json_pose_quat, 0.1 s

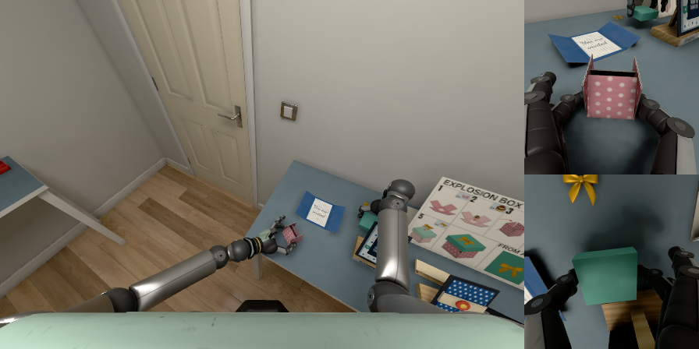R 488 -481 50, 0 -5 -100, -56 -82 4, 70, tips 0 -50 145, 23 79 145, 0 37 146, -23 80 145. L 431 -112 26, 38 -84 -39, -92 -40 -4, 58, tips 0 39 145, 23 -78 145, 0 -37 146, -23 -85 143. Base. Head 0 50. Camera 131 -1 797, 64 0 -77, 0 -100 0
{"right": {"position": [0.488, -0.481, 0.050], "rotation": [0.023, 0.955, -0.295, 0.005], "gripper": 0.070, "thumb": [0.000, -0.050, 0.145], "index": [0.023, 0.079, 0.145], "middle": [0.000, 0.037, 0.146], "ring": [-0.023, 0.080, 0.145]}, "left": {"position": [0.431, -0.112, 0.026], "rotation": [0.287, 0.691, -0.466, 0.471], "gripper": 0.058, "thumb": [0.000, 0.039, 0.145], "index": [0.023, -0.078, 0.145], "middle": [0.000, -0.037, 0.146], "ring": [-0.023, -0.085, 0.143]}, "base": [0.000, 0.000, 0.000], "head": [0.002, 0.874]}

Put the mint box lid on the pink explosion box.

{"right": {"position": [0.508, -0.465, 0.077], "rotation": [0.017, 0.949, -0.309, 0.053], "gripper": 0.055, "thumb": [0.000, -0.039, 0.144], "middle": [0.000, 0.022, 0.144]}, "left": {"position": [0.431, -0.112, 0.025], "rotation": [0.290, 0.692, -0.464, 0.470], "gripper": 0.043, "thumb": [0.000, 0.020, 0.141], "middle": [0.000, -0.010, 0.140], "ring": [-0.023, -0.089, 0.139]}}
